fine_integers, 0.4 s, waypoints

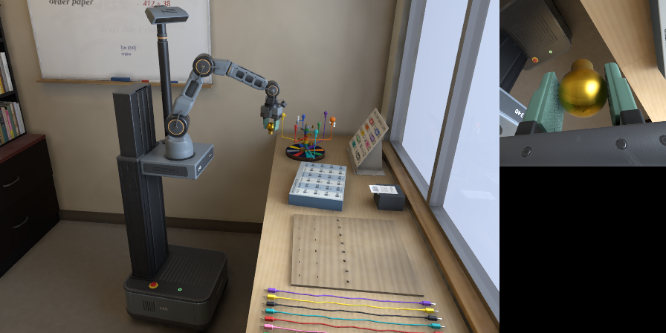R 504 112 281, 0 0 -100, 95 -30 0, 43. Base. Camera 801 -1760 896, -19 89 -40, 98 21 1
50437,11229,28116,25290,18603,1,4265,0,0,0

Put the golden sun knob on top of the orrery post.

50550,11254,28092,25339,18626,6,3265,10029,198,377
